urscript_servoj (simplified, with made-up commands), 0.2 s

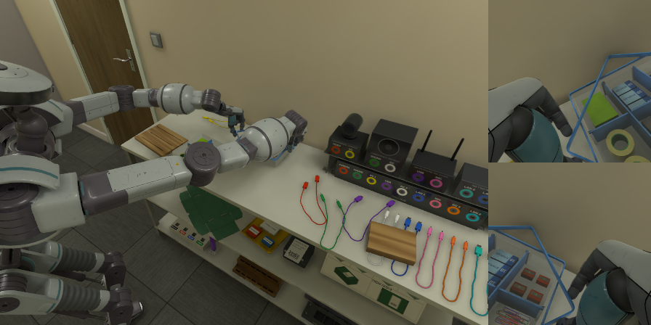R joints 106 0 -66 19 80 -51 -13, 1053 31 69, -6 13 -99, 89 46 1, 17, tips 22 32 153, 23 86 154, 9 54 86. L joints 93 47 -69 91 40 -74 77, 882 284 69, 8 -12 -99, -87 -49 -1, 21, tips 21 -29 154, 22 -86 155, 9 -55 89. Torso joints 430. Base. Camera 376 -893 943, 31 69 -65, 89 -45 -5
right: servoj([1.8523, -0.0066, -1.1563, 0.3350, 1.3981, -0.8886, -0.2304])
right: rq_move(218)
right: set_thumb([0.022, 0.032, 0.153])
right: set_index([0.023, 0.086, 0.154])
right: set_middle([0.009, 0.054, 0.086])
left: servoj([1.6277, 0.8173, -1.2096, 1.5969, 0.6898, -1.2918, 1.3502])
left: rq_move(210)
left: set_thumb([0.021, -0.029, 0.154])
left: set_index([0.022, -0.086, 0.155])
left: set_middle([0.009, -0.055, 0.089])
set_torso([0.430])
set_base([0.000, 0.000, 0.0000])

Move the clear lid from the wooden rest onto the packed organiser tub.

right: servoj([1.8523, -0.0070, -1.1562, 0.3337, 1.3982, -0.8881, -0.2308])
right: rq_move(221)
right: set_thumb([0.022, 0.033, 0.153])
right: set_index([0.023, 0.085, 0.154])
right: set_middle([0.009, 0.054, 0.089])
left: servoj([1.6294, 0.8178, -1.2081, 1.5979, 0.6916, -1.2942, 1.3487])
left: rq_move(206)
left: set_thumb([0.021, -0.027, 0.154])
left: set_index([0.022, -0.089, 0.155])
left: set_middle([0.009, -0.055, 0.092])
set_base([0.000, 0.000, 0.0001])
